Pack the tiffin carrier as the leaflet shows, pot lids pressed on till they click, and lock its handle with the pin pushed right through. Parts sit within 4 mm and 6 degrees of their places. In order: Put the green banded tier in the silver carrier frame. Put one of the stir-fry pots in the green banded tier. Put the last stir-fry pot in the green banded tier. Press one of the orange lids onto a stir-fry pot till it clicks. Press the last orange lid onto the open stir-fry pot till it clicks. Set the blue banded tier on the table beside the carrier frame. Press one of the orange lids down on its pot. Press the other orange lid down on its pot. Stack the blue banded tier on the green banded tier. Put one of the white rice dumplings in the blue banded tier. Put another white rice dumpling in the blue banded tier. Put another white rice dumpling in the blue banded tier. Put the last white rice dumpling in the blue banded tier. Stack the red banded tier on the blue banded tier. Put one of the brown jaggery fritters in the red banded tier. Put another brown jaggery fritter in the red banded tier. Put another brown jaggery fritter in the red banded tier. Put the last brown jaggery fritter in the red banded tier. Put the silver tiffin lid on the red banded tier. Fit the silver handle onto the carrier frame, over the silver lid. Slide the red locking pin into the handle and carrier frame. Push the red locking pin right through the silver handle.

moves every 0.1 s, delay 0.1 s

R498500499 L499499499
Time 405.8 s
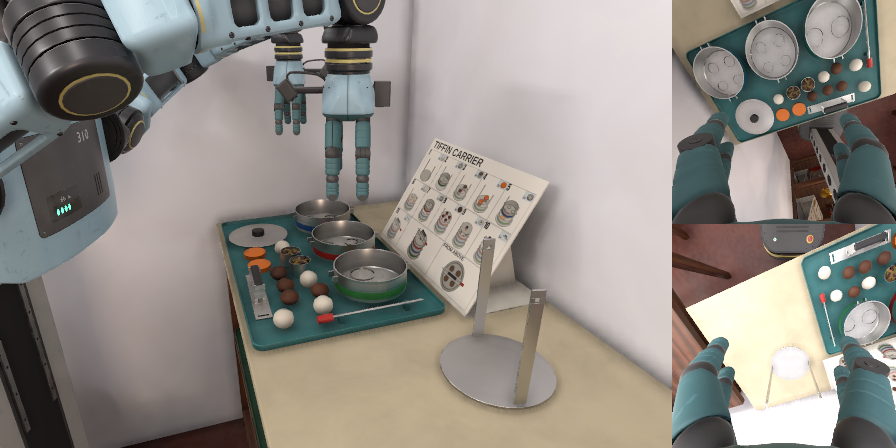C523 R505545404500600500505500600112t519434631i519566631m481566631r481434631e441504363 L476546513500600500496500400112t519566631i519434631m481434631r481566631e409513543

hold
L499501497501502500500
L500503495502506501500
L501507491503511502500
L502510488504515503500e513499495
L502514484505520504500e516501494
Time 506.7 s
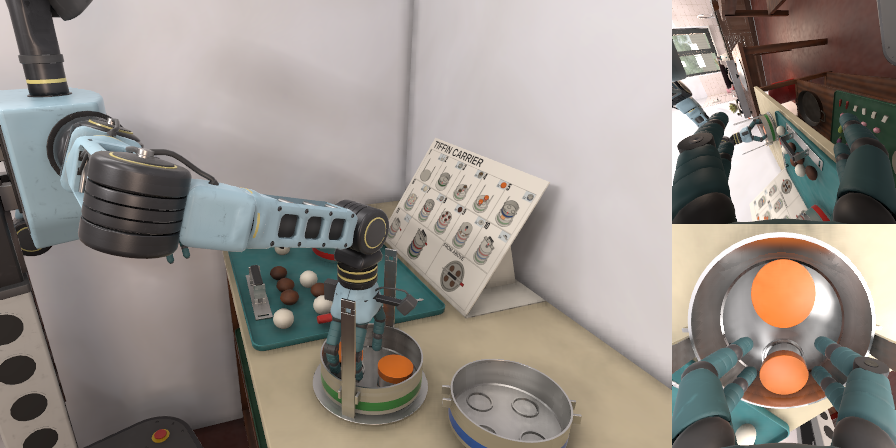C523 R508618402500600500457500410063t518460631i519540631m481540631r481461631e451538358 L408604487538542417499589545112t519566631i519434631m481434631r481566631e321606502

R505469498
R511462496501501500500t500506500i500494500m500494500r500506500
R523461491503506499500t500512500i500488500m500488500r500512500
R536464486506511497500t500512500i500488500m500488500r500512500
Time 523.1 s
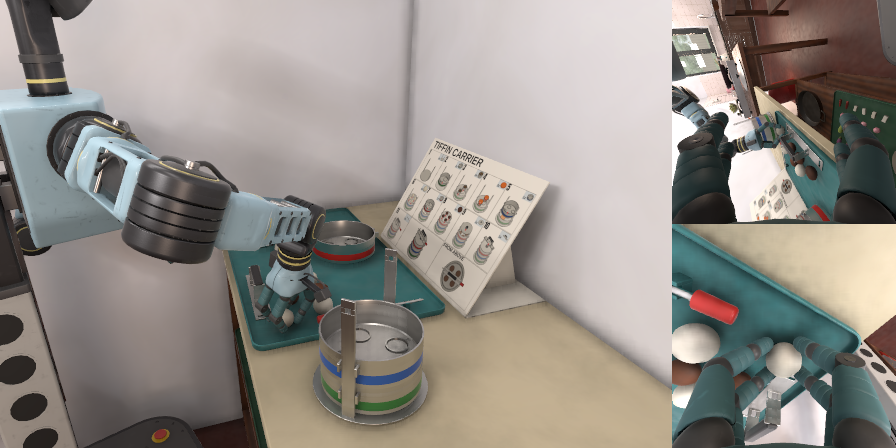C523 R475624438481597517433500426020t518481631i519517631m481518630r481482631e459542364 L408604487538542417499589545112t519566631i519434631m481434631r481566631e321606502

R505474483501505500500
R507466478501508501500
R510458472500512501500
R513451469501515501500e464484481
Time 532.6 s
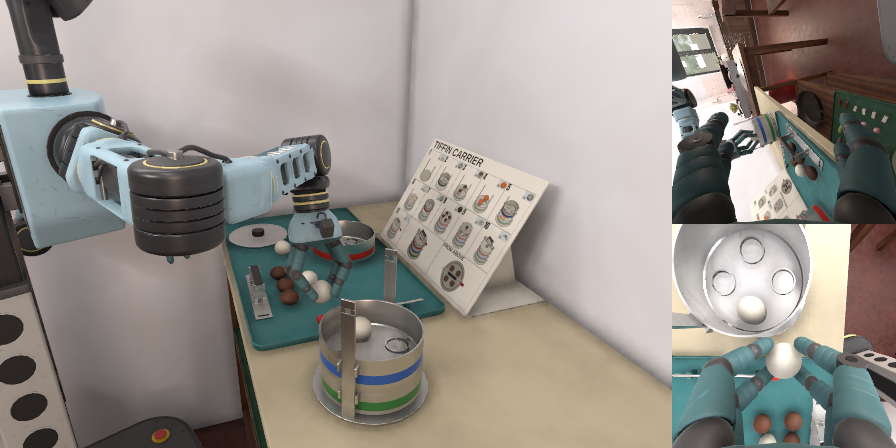C523 R494597418509596475406500467020t518482631i519518630m481518631r481481630e460540364 L408604487538542417499589545112t519566631i519434631m481434631r481566631e322606502

R532478441498500500500e472487483
R541487446498500499500
R545497454
R543506462
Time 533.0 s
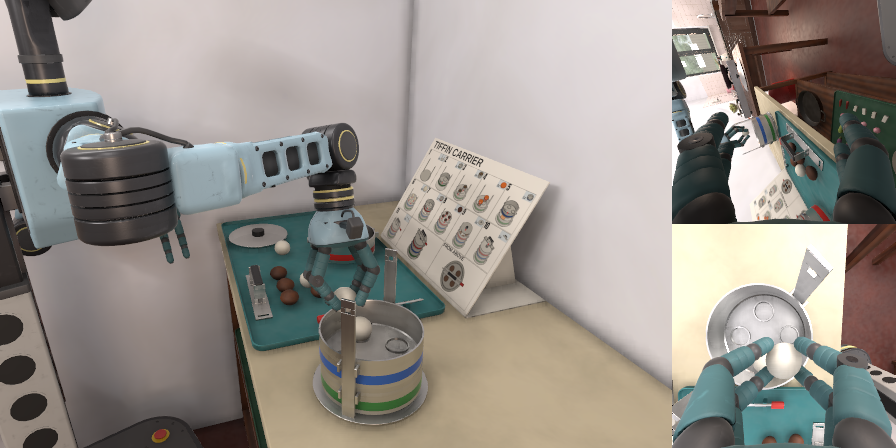C523 R505591399509596474406500467020t518482631i519518630m481518631r481481630e449534357 L408604487538542417499589545112t519566631i519434631m481434631r481566631e321606502

R534513471498499499500
R522517481
R512516489r500502499
hold
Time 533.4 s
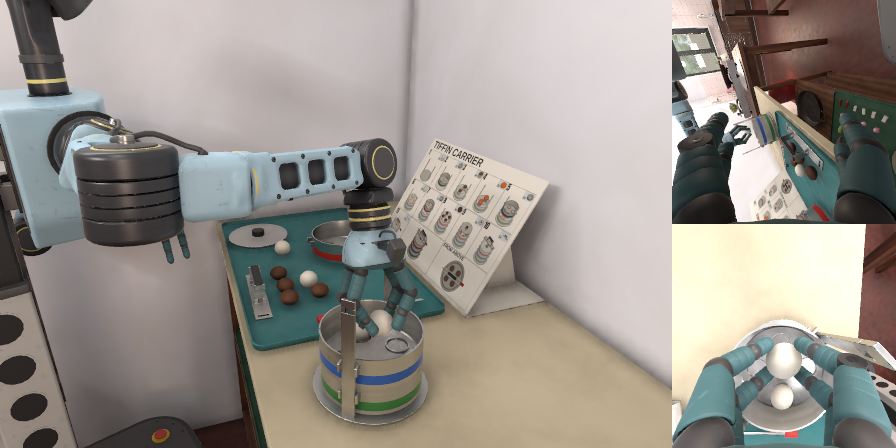C523 R516595390509596473406500467020t518482631i519518630m481518631r481481630e451534358 L408604487538542418499589545112t519566631i519434631m481434631r481566631e321606502

R501505499
hold
hold
hold
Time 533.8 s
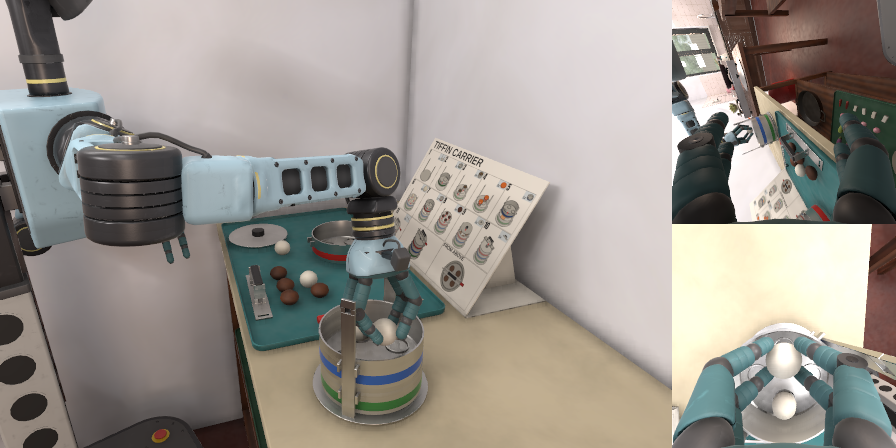C523 R517597389510596473406500467020t518482631i519518630m481518631r481481630e451535358 L408604487538542417499589545112t519566631i519434631m481434631r481566631e321606502

R499507501
R499515502500501500500
R498522502
R498525501
R498524500
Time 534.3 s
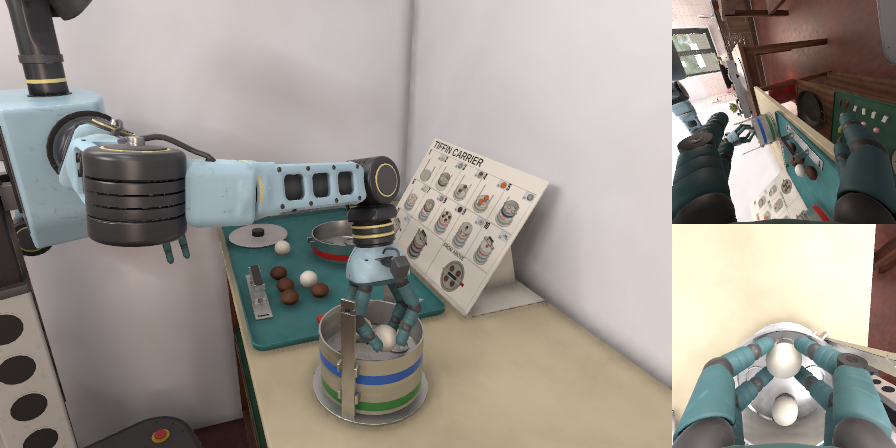C523 R517601390510596472406500467020t518482631i519518630m481518631r481481630e452535359 L408604487538542418499589545112t519566631i519434631m481434631r481566631e321606502

R499520500
R499515500
R499511500
Ri500499500m500499500r500501500
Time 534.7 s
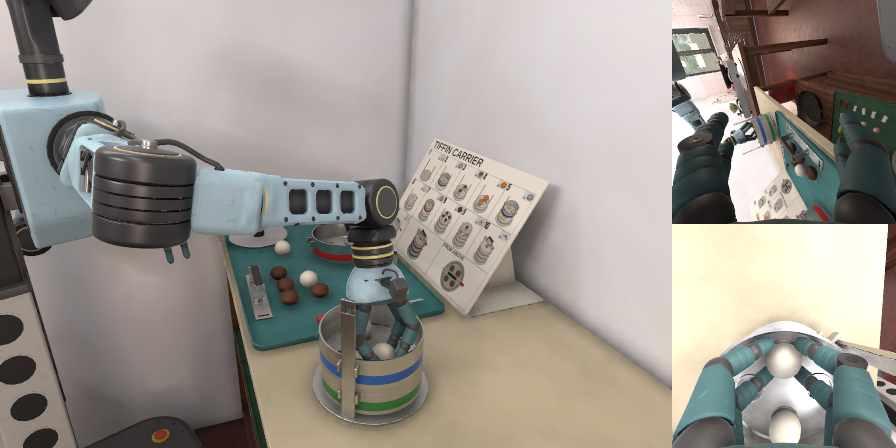C523 R517609390509596472405500467020t518482631i519518630m481518631r481481630e453536359 L408604487538542418499589545112t519566631i519434631m481434631r481566631e321606502

Rt500499500i500501500m500501500r500499500
Rt500496500i500504500m500504500r500496500
hold
hold
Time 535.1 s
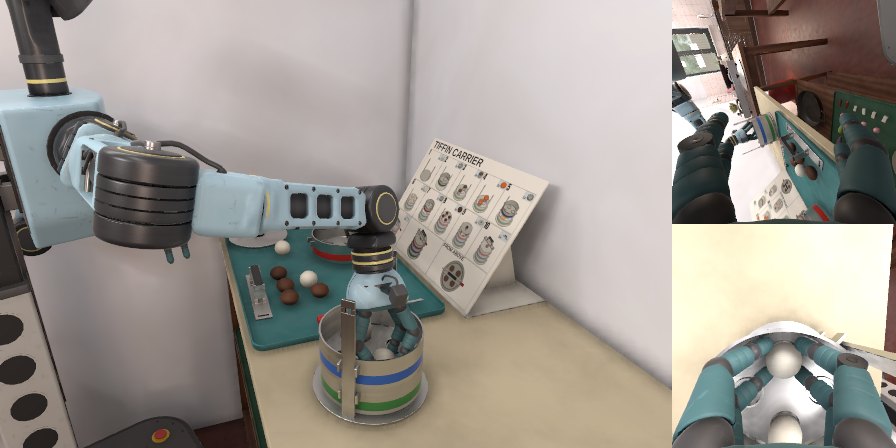C523 R517610389510596472405500467022t518481631i519519630m481519631r481480630e453536360 L408604487538542417499589545112t519566631i519434631m481434631r481566631e321606502

Rt500498500m500502500r500499500
Ri500501500m500502500
Ri500501501r500499501
Ri500501501
hold
Rt500499500i500501500
hold
R499495501
R498486501
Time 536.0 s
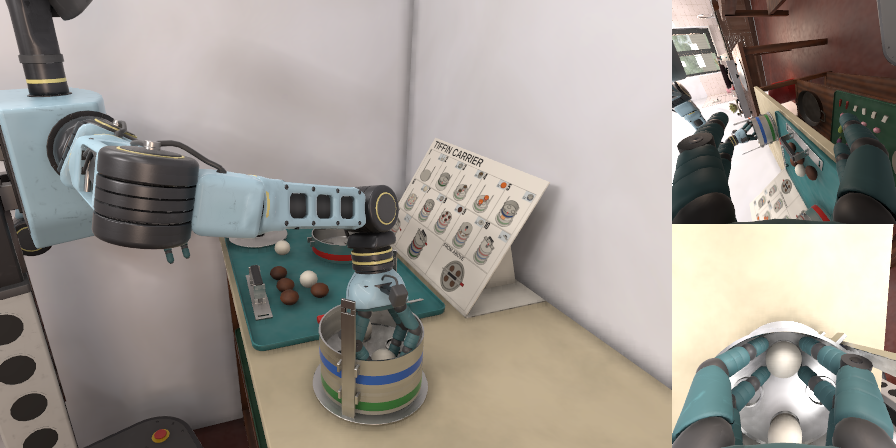C523 R517610389510596472405500467031t518476631i519523631m481523631r481477631e453536360 L408604487538542417499589545112t519566631i519434631m481434631r481566631e321606502

R496475503
R493464505
R485458511m500501500r500499500
R474457521
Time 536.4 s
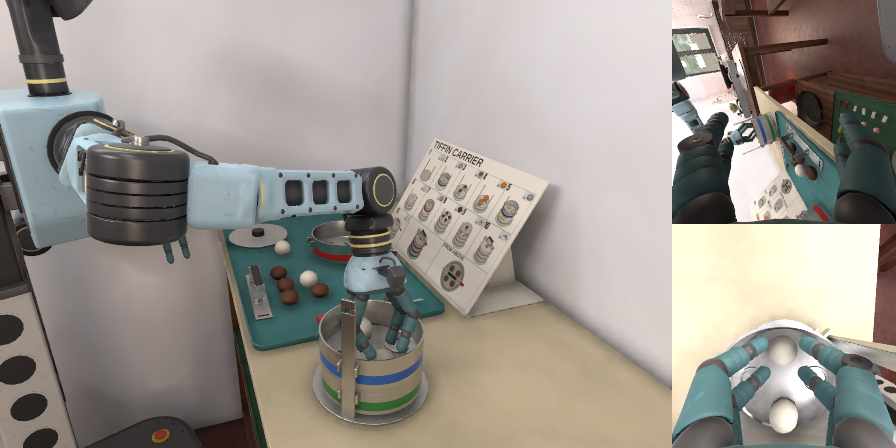C523 R516602391510596473406501467031t518476631i519524631m481523631r481477631e452535359 L408604487538542417499589545112t519566631i519434631m481434631r481566631e321606502

R464465531e493498496
R456478539501500501500e497502498
R454491546
R457501552
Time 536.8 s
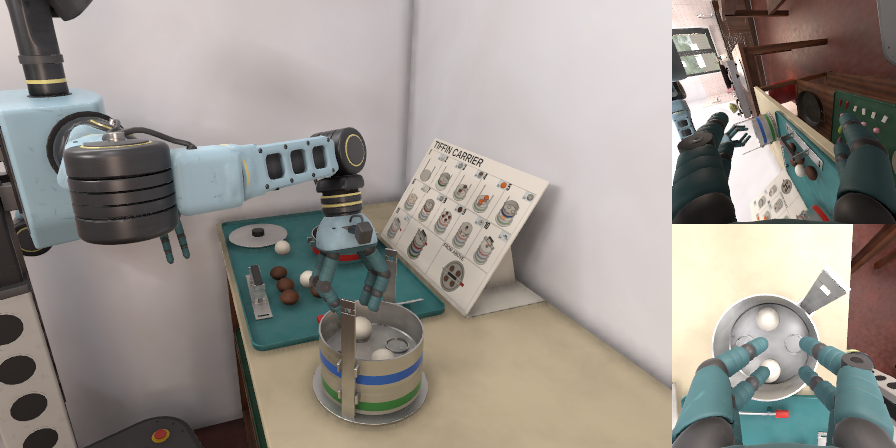C523 R504592400510596473406501467031t518476631i519524631m481524631r481476631e449534357 L408604487538542417499589545112t519566631i519434631m481434631r481566631e322606502

R463508558
R470513561
R476517564501501501500
R481519566
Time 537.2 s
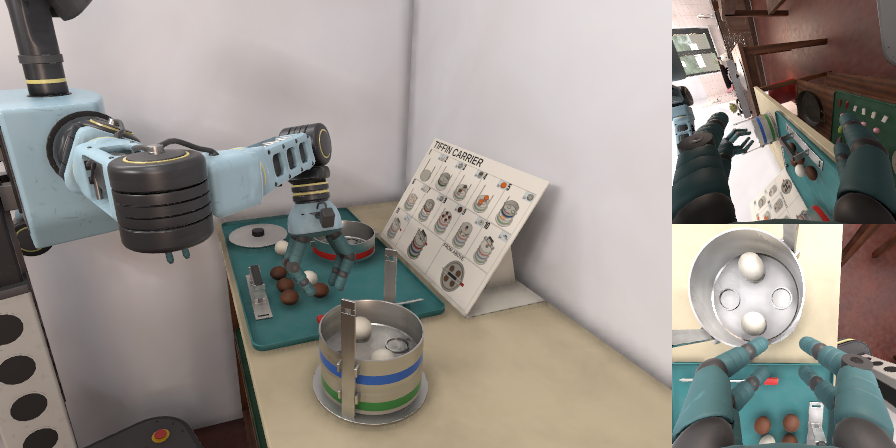C523 R493594419510596473405501467031t518476631i519524631m481524631r481476631e457538362 L408604487538542418499589545112t519566631i519434631m481434631r481566631e322606502

R485520567
R488520567502500501500
R490521566e533529557
R491521566
